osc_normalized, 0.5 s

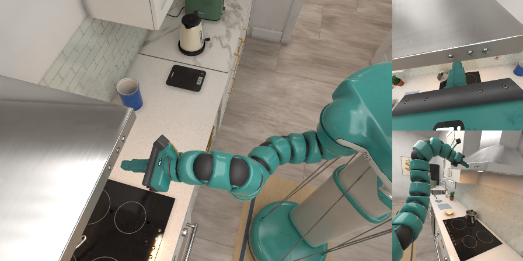R 764 -334 1649, 73 -60 -34, -64 -77 -1, 0. Camera 747 -1 2325, -24 -44 -87, -88 48 0

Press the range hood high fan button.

[-0.200, -0.332, 0.003, 0.000, 0.000, 0.000, 1.00]
